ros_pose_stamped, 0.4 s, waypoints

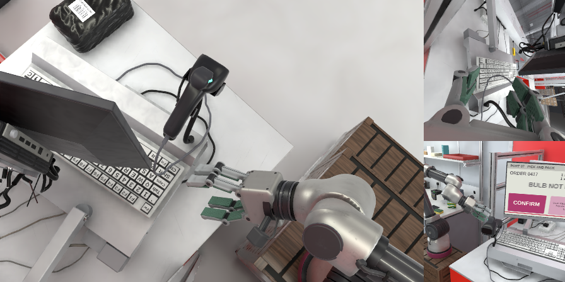R 355 -439 158, 48 -70 -53, -26 -69 68, 68. Camera 407 -380 898, -17 -16 -97, -70 72 0
pose: {position: {x: 0.3553, y: -0.4387, z: 0.1582}, orientation: {x: 0.873, y: -0.017, z: 0.285, w: 0.395}}
gripper: {position: 0.0682}

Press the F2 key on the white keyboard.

pose: {position: {x: 0.3284, y: -0.4138, z: 0.1718}, orientation: {x: 0.874, y: -0.019, z: 0.282, w: 0.395}}
gripper: {position: 0.1120}
